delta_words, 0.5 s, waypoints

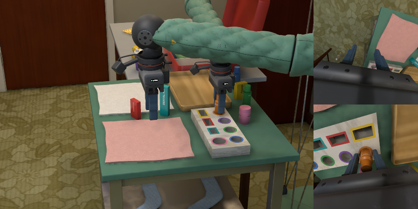R 198 752 1560, 0 100 0, -17 0 98, 40. L -20 592 1213, 0 100 0, -17 0 98, 50. Camera 805, 0 43 90, 100 1 0

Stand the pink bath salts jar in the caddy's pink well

R right 2 up 43 tipaway 0 L tipaway 0
